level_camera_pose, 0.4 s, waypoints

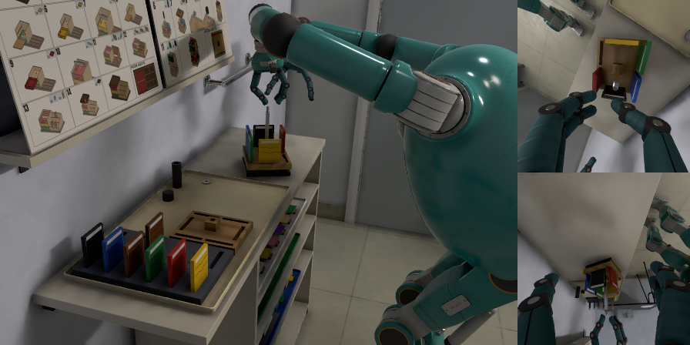R 116 438 1672, -17 82 -54, 95 -1 -30, 126, tips 0 -75 146, 12 74 147, -12 74 147. L 49 399 1455, 15 98 13, -98 16 -14, 20, tips 0 19 146, 12 -18 147, -12 -18 147. Base. Camera 611, 1 40 92, 100 -3 0
R529609668483582446595499470126t500500500i500500500m500500500 L512600614515598513402516486020t500500500i500500500m500500500 B500500500

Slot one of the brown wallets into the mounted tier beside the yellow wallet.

L495596592518596522402519497020
